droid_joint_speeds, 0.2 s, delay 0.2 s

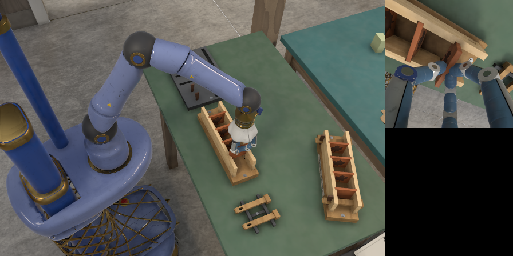R joints 21 25 -24 99 13 59 56, 417 -288 118, 1 1 -100, -27 -96 -2, 3, tips 0 -12 145, 6 6 143, -5 6 143. Torso joints 506. Base. Camera -102 -747 1153, 34 48 -81, 81 -59 -1

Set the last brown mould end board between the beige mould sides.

[0.03, 0.04, 0.02, 0.09, 0.05, -0.17, -0.06, 0.90, 0.000, 0.000, 0.000, 0.000, 0.000, 0.000, 0.000, 0.000, 0.000, 0.000, 0.000, 0.000, 0.00]
